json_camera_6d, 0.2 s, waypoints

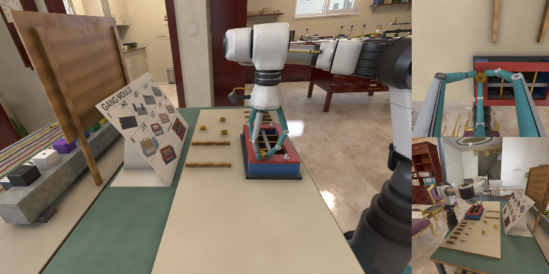R 160 49 586, 6 88 47, 57 -42 71, 21, tips 0 -16 198, 15 8 198, -15 8 198. Base. Camera 417, -6 -88 -47
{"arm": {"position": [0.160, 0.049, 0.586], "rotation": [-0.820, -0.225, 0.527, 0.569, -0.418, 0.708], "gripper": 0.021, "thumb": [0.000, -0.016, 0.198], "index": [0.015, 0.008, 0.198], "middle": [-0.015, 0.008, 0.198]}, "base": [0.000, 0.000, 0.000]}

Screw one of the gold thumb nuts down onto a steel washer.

{"arm": {"position": [0.160, 0.048, 0.586], "rotation": [-0.369, -0.419, 0.830, 0.927, -0.225, 0.299], "gripper": 0.006, "thumb": [0.000, 0.001, 0.192], "index": [-0.008, -0.004, 0.189], "middle": [0.007, -0.005, 0.189]}, "base": [0.000, -0.001, 0.000]}
